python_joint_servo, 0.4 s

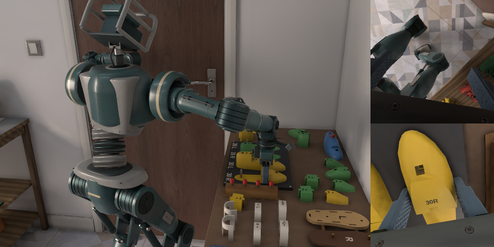R joints 80 119 -105 120 -98 67 -108, 196 -518 28, 0 1 -100, -94 -34 -1, 60. L joints 97 41 -77 142 106 -96 147, 250 120 202, 0 -1 -100, 70 -71 1, 110. Torso joints 343. Base. Camera -978 -927 716, 78 51 -36, 53 -85 -4
right.servo_j([1.397, 2.069, -1.835, 2.092, -1.704, 1.164, -1.878])
right.gripper.move(0.060)
left.servo_j([1.685, 0.709, -1.351, 2.476, 1.851, -1.677, 2.573])
left.gripper.move(0.110)
torso.move(0.343)
base.move(0.000, 0.000, 0.000)

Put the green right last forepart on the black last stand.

right.servo_j([1.396, 2.068, -1.837, 2.092, -1.706, 1.161, -1.877])
right.gripper.move(0.071)
